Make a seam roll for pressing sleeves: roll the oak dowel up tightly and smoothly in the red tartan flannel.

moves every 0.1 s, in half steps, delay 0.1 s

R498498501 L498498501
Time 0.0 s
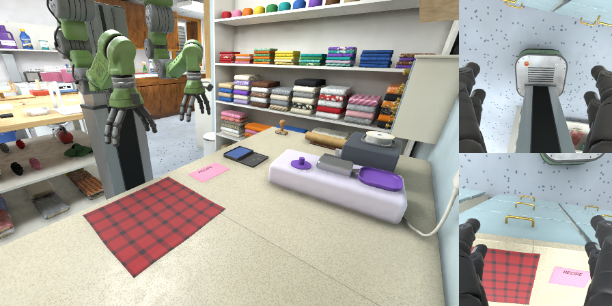C524 R421557413500600500549500587126t518426647i518574647m482574647r482426647e367520461 L462556482500600500451500413126t518574647i518426647m482426647r482574647e418512543

hold
Re502510499 Le500498500
hold
hold
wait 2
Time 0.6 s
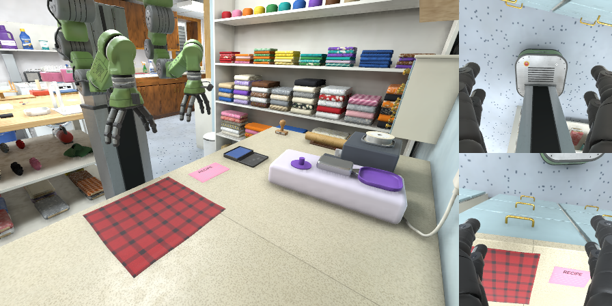C524 R421557413500600500549500587126t518426647i518574647m482574647r482426647e367521461 L462556482500600500451500413126t518574647i518426647m482426647r482574647e418512542

B502502499
B509508495
B518516490
B528524485
B536531481
B543536477
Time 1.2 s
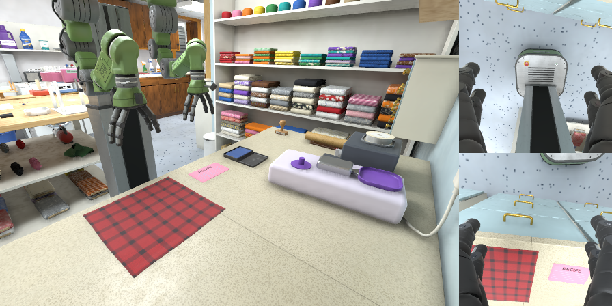C524 R427556414501600500552500585126t518426647i518574647m482574647r482426647e379521464 L471556481501600500448500415126t518574647i518426647m482426647r482574647e433512543

B548540475
B550542474
B550542473
B548540474
B544537476
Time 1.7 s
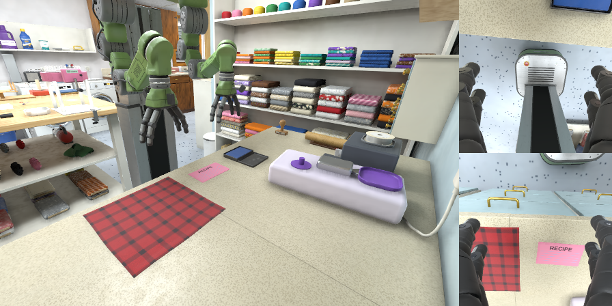C524 R452557414500600500560500580126t518426647i518574647m482574647r482426647e408521469 L502556477500600500440500420126t518574647i518426647m482426647r482574647e469512543

B538532480
B530526483
L493498501 B521519488
B512511493
hold
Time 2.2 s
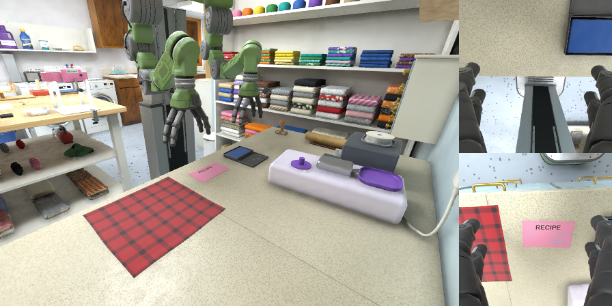C524 R467557413499600500565500576126t518426647i518574647m482574647r482426647e423521471 L521557473499600500435500424126t518574647i518426647m482426647r482574647e489512541

hold
hold
hold
hold
hold
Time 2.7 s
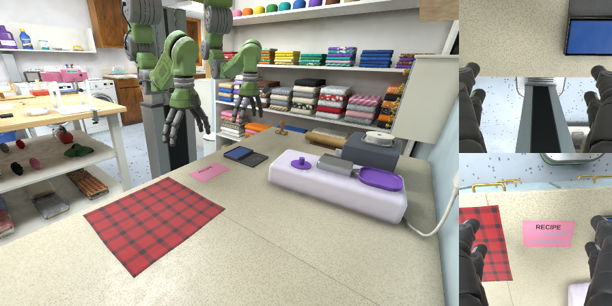C524 R466556413500600500565500576126t518426647i518574647m482574647r482426647e424521471 L520556473500600500435500424126t518574647i518426647m482426647r482574647e489512541

R503500503
hold
hold
hold
Rt500502500i500498500m500498500r500502500 L521500501499500498500t500498500i500502500m500502500r500498500
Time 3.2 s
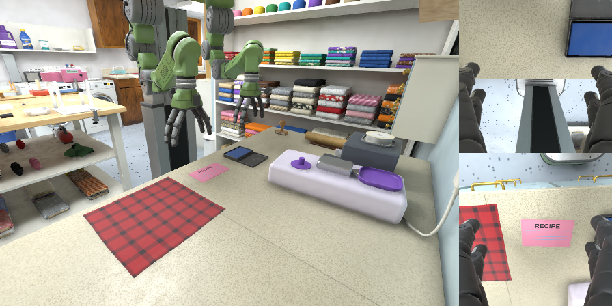C524 R467557413500600500565500576126t518426647i518574647m482574647r482426647e424521471 L521556473500600500435500424126t518574647i518426647m482426647r482574647e489512541

Rt500508500i500492500m500492500r500508500 L550502501t500492500i500508500m500508500r500492500
Rt500512500i500488500m500488500r500512500 L577502503497500497500t500488500i500512500m500512500r500488500
Rt500511500i500489500m500489500r500511500e500494500 L598504503496500495500t500489500i500511500m500511500r500489500
Rt500508499i500489499m500489499r500511499 L608504503495500494500t500492500i500511500m500511500r500489500
Rt500506500i500489500m500489500r500511500 L609504505495502494500t500494500i500511500m500511500r500489500
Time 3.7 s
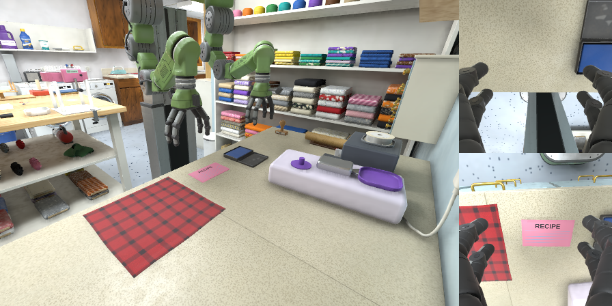C524 R467557413500600500565500576106t518439647i518561647m482561647r482439647e424520471 L539557473502600498435500424107t518561647i518439647m482439647r482561647e496511535

Rt500505500i500489500m500489500r500511500 L609502505495502494500t500495500i500511500m500511500r500489500
Rt500506500i500488500m500488500r500512500 L611502503495500494500t500495500i500511500m500511500r500489500
Rt500507500i500489500m500489500r500511500 L609502502495500494500t500493500i500511500m500511500r500489500
Rt500508500i500489500m500489500r500511500 L609504502497500493500t500492500i500511500m500511500r500489500
Rt500509500i500490500m500490500r500510500 L611504503497500493500t500491500i500505500m500505500r500495500
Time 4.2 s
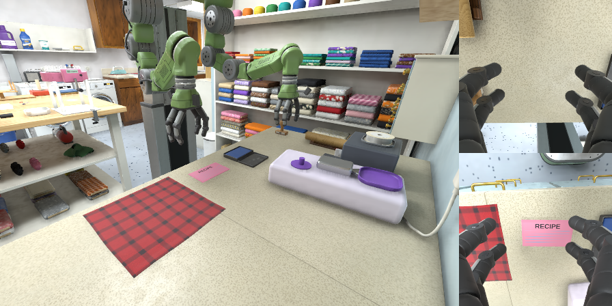C524 R467557413500600500565500576080t518448647i518544647m482544647r482456647e423521471 L568559473505600494435499424081t518552647i518455647m482455647r482545647e510510527

Rt500509500i500495500m500495500r500505500 L611502503495500494500t500491500i500505500m500505500r500495500
Rt500509500i500496500m500496500r500504500 L609502502495502494500t500491500i500503500m500503500r500497500
Rt500509500 L608504503494502492500t500501499i500505499m500505499r500495499
Rt500503500i500492499m500492499r500508499 L608510503494500492500t500489498i500522496m500522496r500478496
Rt500513498i500478495m500478495r500522495 L602514502495500494500t500497500i500501500m500501500r500499500
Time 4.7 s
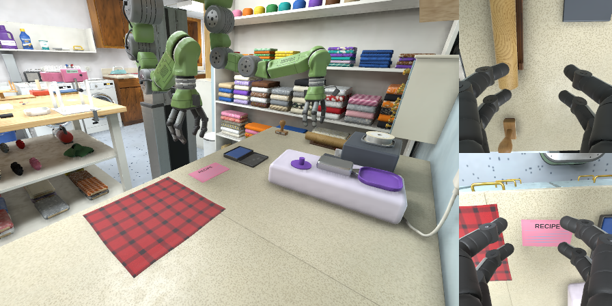C524 R467557413500600500565500576058t518462647i518536647m482536647r482464647e423521471 L598560473510599491434499425064t518542647i518463646m482463646r482537646e529505521

Rt500502500i500497500m500497500r500503500 L582516500497500493500t500487499i500512498m500512498r500488498
Ri500506501m500506501r500494501 L557518500t500502501i500489502m500489502r500510502
L527512501i500492501m500492501r500508501
hold
hold
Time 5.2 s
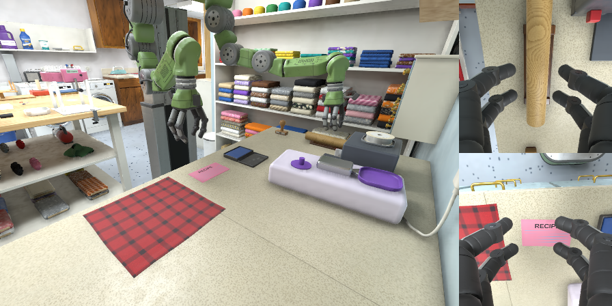C524 R467557413500600500565500576053t518465647i518534647m482534647r482466647e423521471 L614565473512599489434500425057t518537647i518464647m482464647r482535647e539501518

hold
hold
hold
L499516498t500497500i500504500m500504500r500496500
L497534497t500492498i500512498m500512498r500488498
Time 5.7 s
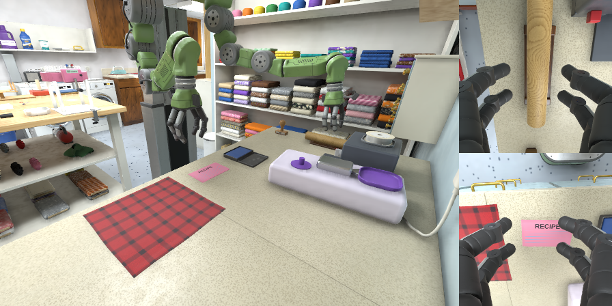C524 R467557413500600500565500576054t518465647i518535647m482535647r482465647e423521471 L614565472513599489434500425060t518538647i518462647m482462647r482538647e539502518

L497548497t500496499i500505499m500505499r500495499
L497552497499502498500t500491499i500512498m500512498r500488498
L497548497t500497501i500502501m500502501r500498501
L499540498t500492501i500503501m500503501r500497501
L499522498t500497501i500503501m500503501r500497501
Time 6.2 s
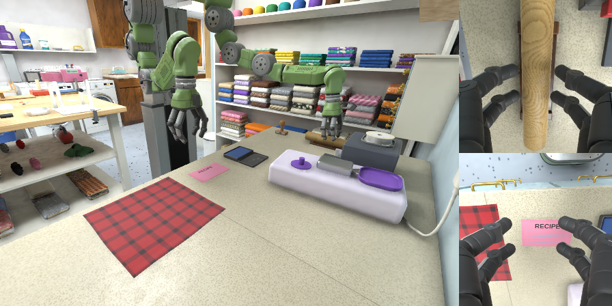C524 R467557413500600500565500576054t518465647i518535647m482535647r482465647e423521471 L614577471513599489433500425039t518529646i518473646m482473646r482527646e540504517

Lt500496500r500501500
Lt500499500i500501500m500501500r500499500
Lt500492498i500509498m500509498r500490498
Lt500485495i500519494m500519494r500480494
Lt500481493i500525491m500525491r500475491
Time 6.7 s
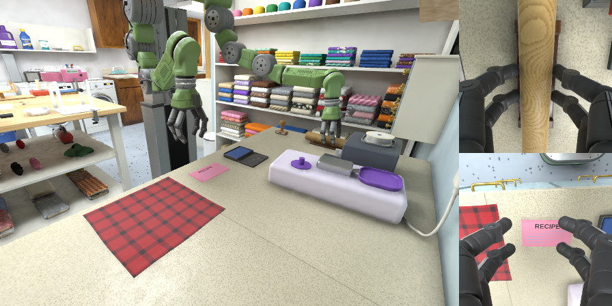C524 R467557413500600500565500576054t518465647i518535647m482535647r482465647e423521471 L614580471513598488433500425035t518525647i518474647m482474647r482526646e540505517

hold
Lt500483494
L497496503
hold
hold
L498496501
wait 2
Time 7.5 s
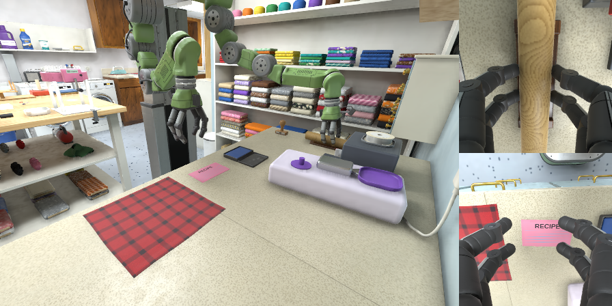C524 R467557413500600500565500576054t518465647i518535647m482535647r482465647e423521471 L614580471513598488433500425033t518524646i518475646m482475646r482525646e540505517

R501500504500490500500 L491474508
R505502506500480500500 L482450512500498500500
R508504509500470500500 L463428515498492501500
R510506512500460500500 L442420508500484503500
R511506514500454500500 L420436490501470504500
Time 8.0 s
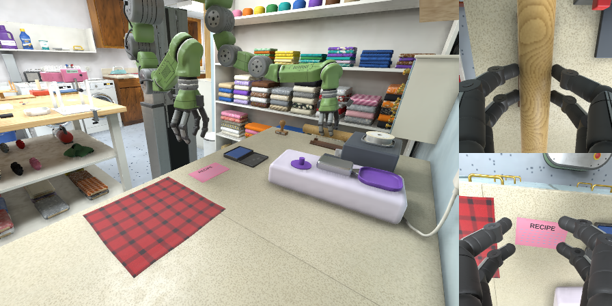C524 R469558415499600500547500588054t518465647i518535647m482535647r482465647e423520471 L607567474513598488438499422033t518524646i518475646m482475646r482525646e532507521

R513506513499452498500e500506500 L404462470502456506500
R514506512500452497500e502508499 L396488458502448506500
R516506513502452499500e503502497 L396502450504444505500
R516506513500452500500 L396508450504444505500
R515508516500452500500 L396508450503444503500
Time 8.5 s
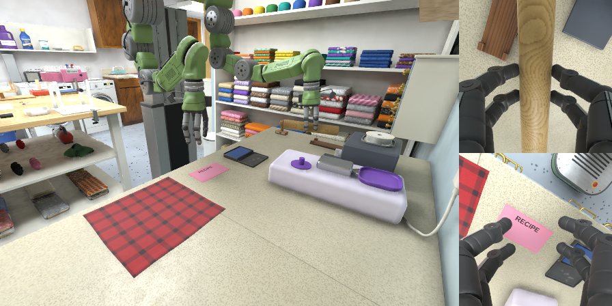C524 R473559418500600500509500600054t518465647i518535647m482535647r482465647e423521471 L584563465514599496474499403033t518524646i518475646m482475646r482525646e520511519

R514508517500452500500 L396506453500444503500
R514506514499450498500 L396506453501444502500
R514506514499452498500 L397508452501444502500
R514506514502452499500 L399508451503444500500
R516506513500452500500 L400506452502444499500
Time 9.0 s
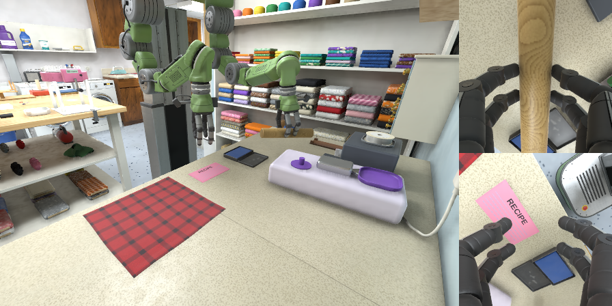C524 R478562422500600500461500592054t518465647i518535647m482535647r482465647e423520472 L554566451513599505530501405033t518524646i518475646m482475646r482525646e507515514

R517506515500452500500 L398506454500444497500
R514506514500454500500e498482501 L398508454502446496500e482504484
R513506516502456499500 L402506455502448496500e473496460
R510502512499466498500 L420504464502456496500e480494465
R506502508499476498500 L441504475502468499500e486496473
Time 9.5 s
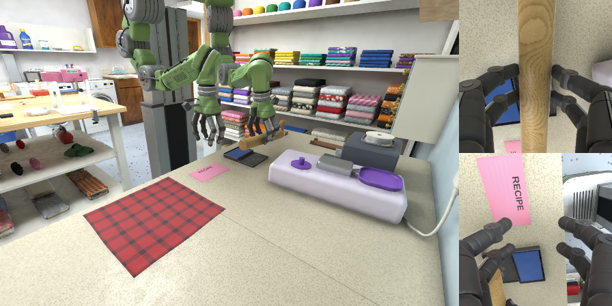C524 R482564425500600500428500569054t518465647i518535647m482535647r482465647e423518472 L528568439513598513570500429033t518524646i518475646m482475646r482525646e498515505

R504500505500486500500 L472500487500482500500e493498485
L490498498e499498496
Le500498500
hold
hold
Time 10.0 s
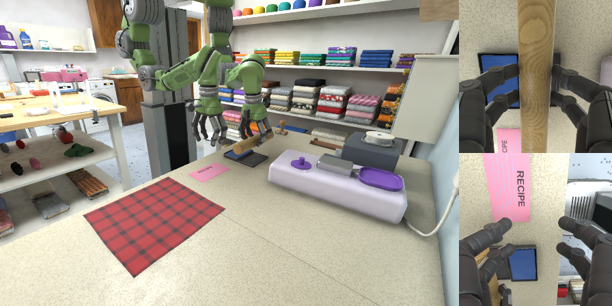C524 R482564425499600500424499564054t518465647i518535647m482535647r482465647e424517472 L525569438512598514576500434033t518524646i518475646m482475646r482525646e497515503

hold
R498498504
hold
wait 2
L500498503 B500498500
B500494500
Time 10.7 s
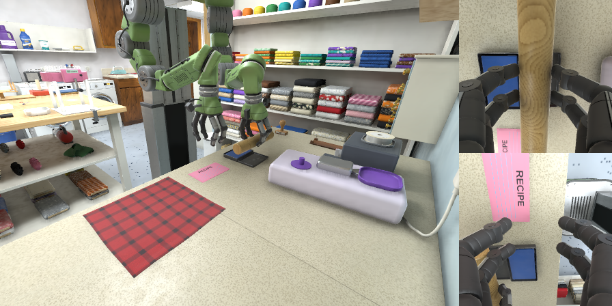C524 R482564425499600500424499565054t518465647i518535647m482535647r482465647e423517472 L525569438512598514575500434033t518524646i518475646m482475646r482525646e497515503

B499486500
B499478500
L495498497 B499471501
B499465501
Li500525490m500525490r500478492 B498458501
